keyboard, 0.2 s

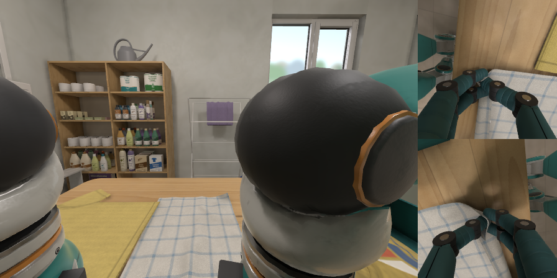R 55 246 91, 1 100 6, -18 6 -98, 0, tips 0 -6 145, 12 2 147, -12 3 147. L -133 242 80, -1 100 4, -17 -4 98, 0, tips 0 -1 142, 12 -7 149, -12 -1 142. Base. Head 0 9. Camera 279, 0 15 99, 100 0 0

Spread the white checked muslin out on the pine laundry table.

R> f6 s16 k2 L> f6 s16 k2
